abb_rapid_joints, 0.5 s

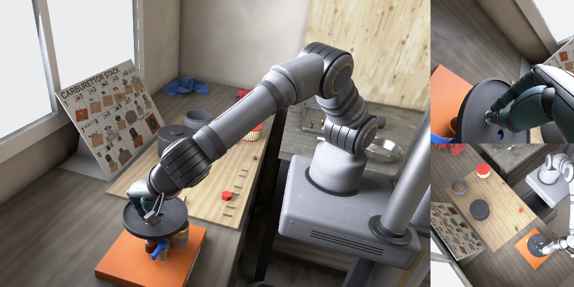R joints -57 42 -4 77 -40 63 87, 443 350 975, -4 -15 -99, 96 -29 0, 0, tips 8 34 104, 14 44 106, 5 37 59. Torso joints 586. Base. Camera 209 779 1430, 21 -84 -49, -95 -29 9
MoveAbsJ [-56.7,41.7,-4.0,76.6,-40.1,62.8,87.1], vmax, fine, tool0;
g_MoveTo 0.0;
Set_thumb [8.4,33.6,103.7];
Set_index [14.2,44.0,105.6];
Set_middle [5.5,36.6,59.0];
Set_torso [585.8];
Set_base [0.0,0.0,0.0];

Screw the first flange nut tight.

MoveAbsJ [-56.4,54.5,-6.1,56.1,-30.9,84.1,99.5], vmax, fine, tool0;
Set_thumb [13.1,40.4,101.9];
Set_index [14.7,36.9,103.1];
Set_middle [5.4,36.8,59.1];
Set_base [-0.2,-0.1,0.0];
